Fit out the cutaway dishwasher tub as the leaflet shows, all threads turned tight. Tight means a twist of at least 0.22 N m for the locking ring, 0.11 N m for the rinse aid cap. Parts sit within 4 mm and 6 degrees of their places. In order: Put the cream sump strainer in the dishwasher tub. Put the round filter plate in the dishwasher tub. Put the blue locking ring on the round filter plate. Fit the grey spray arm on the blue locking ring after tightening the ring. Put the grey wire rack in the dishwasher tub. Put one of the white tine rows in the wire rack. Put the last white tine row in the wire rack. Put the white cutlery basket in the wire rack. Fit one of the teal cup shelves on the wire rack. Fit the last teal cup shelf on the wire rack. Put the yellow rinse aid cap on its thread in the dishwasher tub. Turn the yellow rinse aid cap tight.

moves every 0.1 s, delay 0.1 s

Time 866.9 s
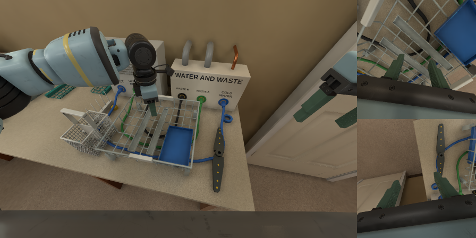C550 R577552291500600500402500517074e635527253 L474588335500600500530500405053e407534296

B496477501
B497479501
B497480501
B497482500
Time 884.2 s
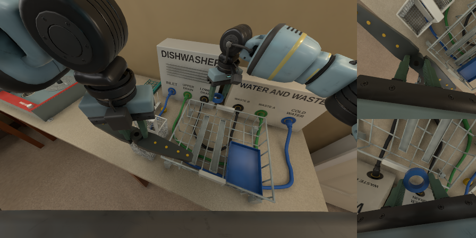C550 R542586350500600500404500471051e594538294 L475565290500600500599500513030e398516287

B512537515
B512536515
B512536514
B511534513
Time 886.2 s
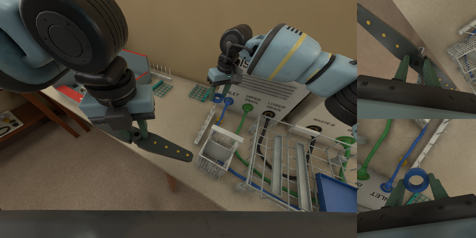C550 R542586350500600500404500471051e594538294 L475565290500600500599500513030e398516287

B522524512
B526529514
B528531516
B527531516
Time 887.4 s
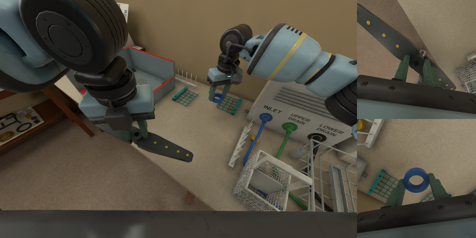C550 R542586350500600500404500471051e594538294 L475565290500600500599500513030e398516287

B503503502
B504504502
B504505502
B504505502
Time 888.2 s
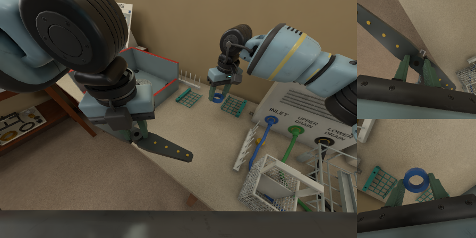C550 R542586350500600500404500471051e594538294 L475565290500600500599500513030e398516287

B506507504
B506507504
B507507504
B507508504
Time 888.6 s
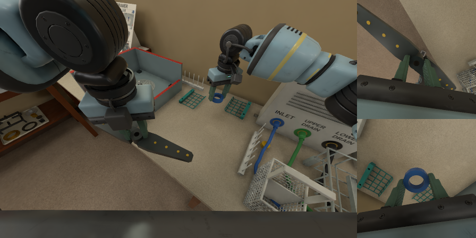C550 R542586350500600500404500471051e594538294 L475565290500600500599500513030e398516287

B507508504
B507508504
B507508504
B507507504
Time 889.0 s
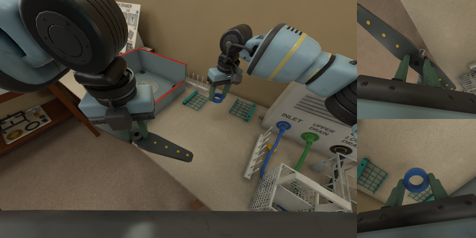C550 R542586350500600500404500471051e594538294 L475565290500600500599500513030e398516287

B507507504
B507508504
B507508503
B507507503
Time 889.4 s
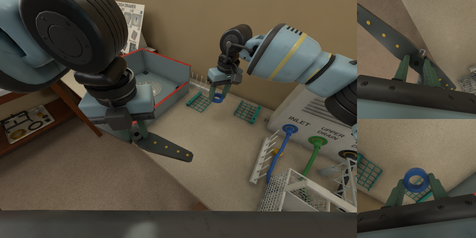C550 R542586350500600500404500471051e594538294 L474565290500600500599500513030e398516287

B506506503
B505506504
B505506503
B505505503
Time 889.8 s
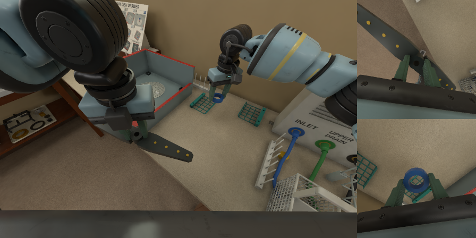C550 R542586350500600500404500471051e594538294 L474565290500600500599500513030e398516287

B505505502
B504504502
B503504502
B503503502
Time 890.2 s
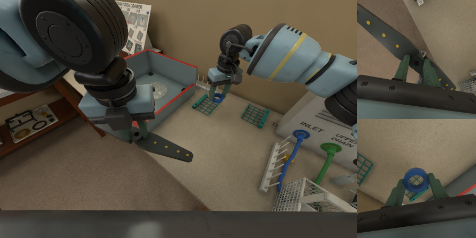C550 R542586350500600500404500471051e594538294 L475565290500600500599500513030e398516287

B502502501
B501501501
B501501501
hold
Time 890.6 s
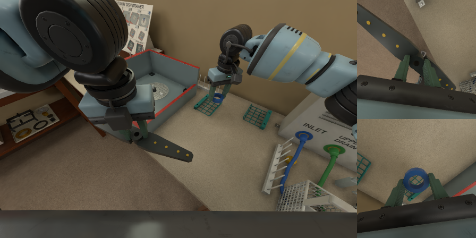C550 R542586350500600500404500471051e594538294 L475566290500600500599500513030e398516287

hold
hold
hold
hold
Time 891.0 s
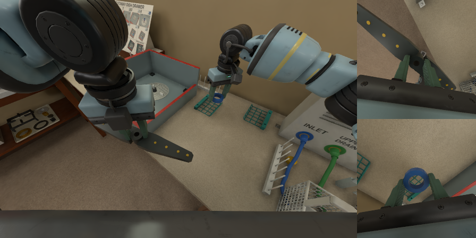C550 R542586350500600500404500471051e594538294 L475565290500600500599500513030e398516287

hold
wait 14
B501502499
B502505498
B504508496
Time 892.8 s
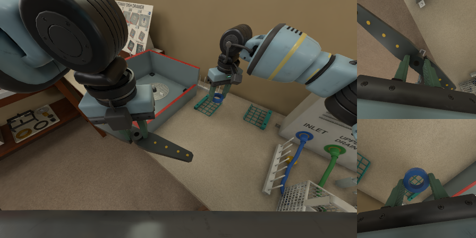C550 R542586350500600500404500471051e594538294 L474565290500600500599500513030e398516287

B506512494
B508515493
B509518492
B510521490
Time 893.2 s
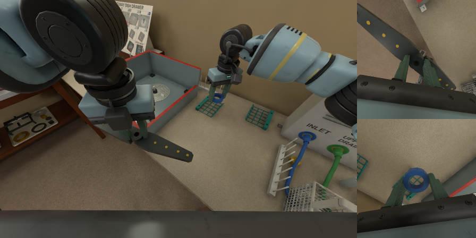C550 R542586350500600500404500471051e595538294 L474565290500600500599500513030e399516286

B512524489
B513526488
B514528486
B515530485
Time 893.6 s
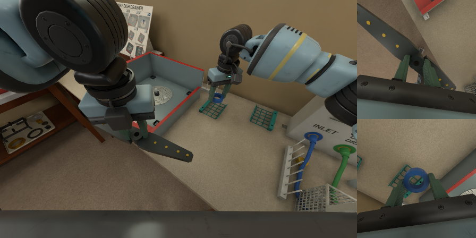C550 R542586350500600500404500471051e595538294 L475565290500600500599500513030e399516286

B517532485
B517534484
B518536483
B519537483
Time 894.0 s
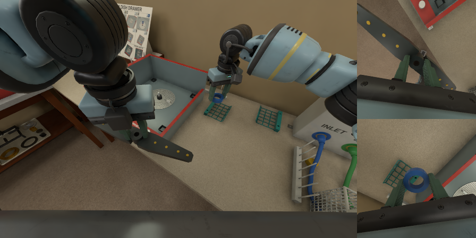C550 R542586350500600500404500471051e596538294 L475565290500600500599500513030e399516285

B519537482
B519537482
B519538482
B519538482
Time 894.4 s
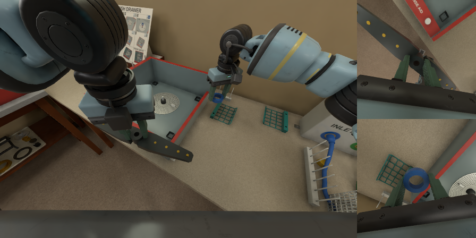C550 R542586350500600500404500471051e596538294 L474565290500600500599500513030e399516285

B519538482
B519538482
B519537483
B518535483
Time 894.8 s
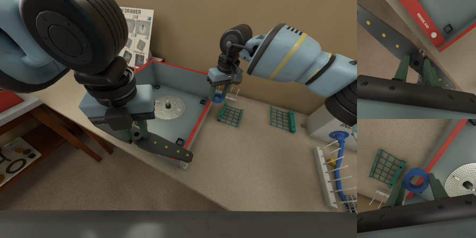C550 R542586350500600500404500471051e596538294 L475565290500600500599500513030e400516285

B517533484
B517532484
B516531485
B514528487
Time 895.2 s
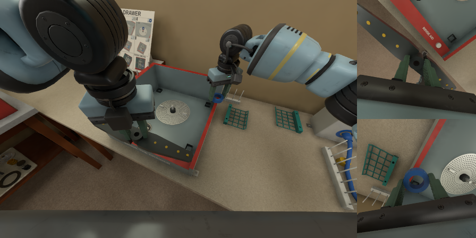C550 R542586350500600500404500471051e594538294 L475565290500600500599500513030e398516287

B512526488
B511523489
B510520490
B509517492
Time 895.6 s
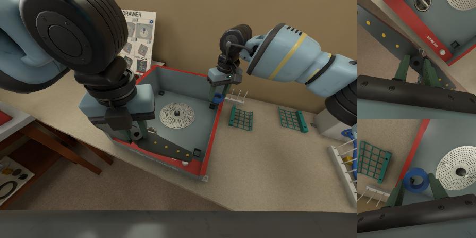C550 R542586350500600500404500471051e594538294 L475565290500600500599500513030e398516287

B508515493
B506512495
B504508496
B502505498
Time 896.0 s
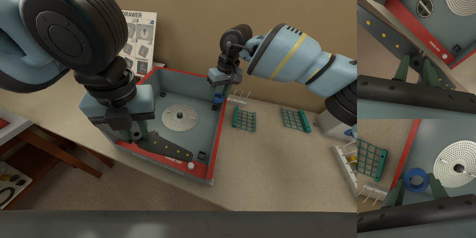C550 R542586350500600500404500471051e594538294 L475566290500600500599500513030e398516287

hold
hold
hold
hold
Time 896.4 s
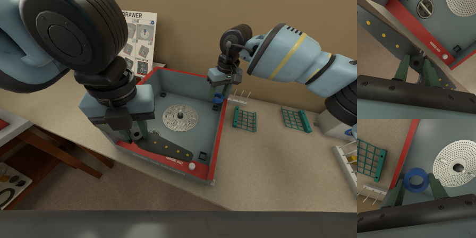C550 R542586350500600500404500471051e594538294 L475565290500600500599500513030e398516287

hold
R488503500500498500500
R475507501500495500500
R462511502500493500500
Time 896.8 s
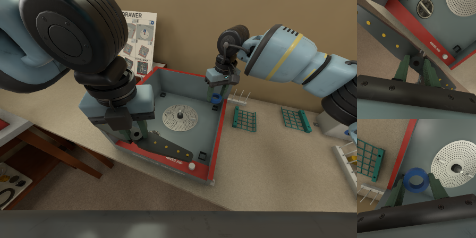C550 R540586350500600500405500470051e593538295 L474565290500600500599500513030e398516287

R452513502500491500500
R446515502500490500500
R445516502500489500500
R452516501500491501500
